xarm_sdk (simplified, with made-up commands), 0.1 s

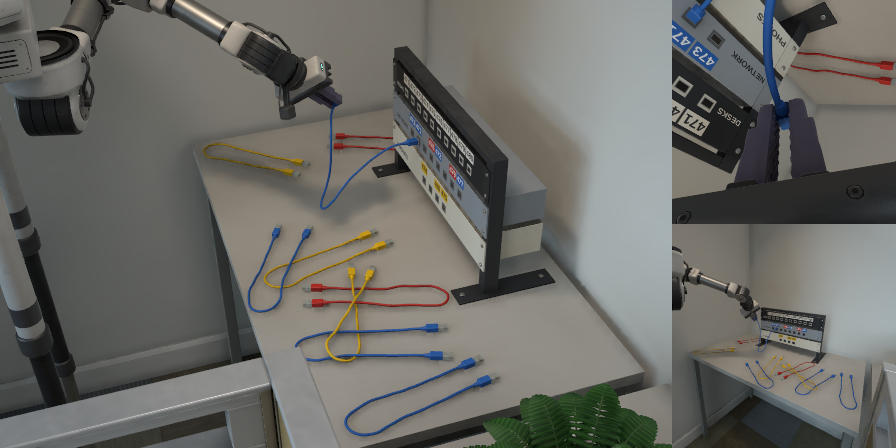R 777 124 247, 69 22 -69, -70 46 -55, 10. Base. Camera 298 -1448 1111, 23 78 -58, 95 -31 -4
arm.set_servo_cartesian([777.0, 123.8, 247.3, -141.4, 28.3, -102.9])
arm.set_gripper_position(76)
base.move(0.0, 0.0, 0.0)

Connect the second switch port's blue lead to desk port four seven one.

arm.set_servo_cartesian([792.1, 125.2, 255.1, -131.8, 24.3, -110.0])
arm.set_gripper_position(0)
base.move(0.1, 0.0, 0.0)
